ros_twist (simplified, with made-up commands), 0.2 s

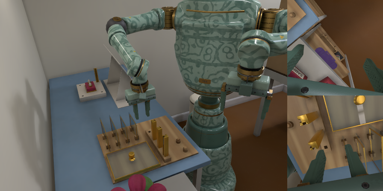R 517 -156 168, -2 0 -100, 76 -64 -2, 36. L 499 209 275, 0 0 -100, 0 100 0, 110. Base. Camera 1160 239 685, -75 -44 -49, -48 88 -6

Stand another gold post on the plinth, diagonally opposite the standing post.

right_twist: {linear: {x: 0.016, y: 0.217, z: -0.002}, angular: {x: 0.00, y: 0.00, z: 0.00}}
right_gripper: {position: 0.036}
left_twist: {linear: {x: 0.000, y: 0.000, z: 0.000}, angular: {x: 0.00, y: 0.00, z: 0.00}}
left_gripper: {position: 0.110}
cmd_vel: {linear: {x: 0.000, y: 0.000}, angular: {z: 0.00}}
